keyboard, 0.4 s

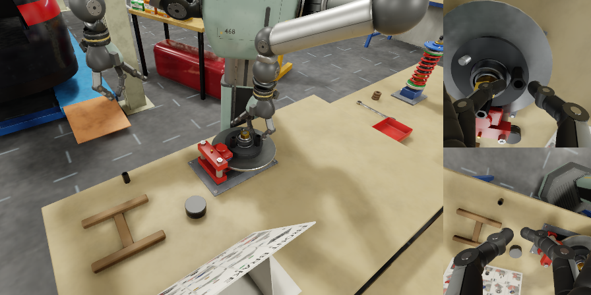R -308 394 669, 0 100 1, 54 0 84, 8, tips 0 -14 145, 23 102 129, 0 12 147, -23 102 130. L 132 563 696, 1 100 -1, 71 -1 -71, 27, tips 0 23 145, 23 -99 132, 0 -22 147, -23 -98 133. Base. Camera 707, 1 67 74, 100 -1 0

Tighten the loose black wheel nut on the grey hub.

L> a1 f7 q32 x10 thumb 0 -5 0 middle 0 6 0 ring 0 -1 0
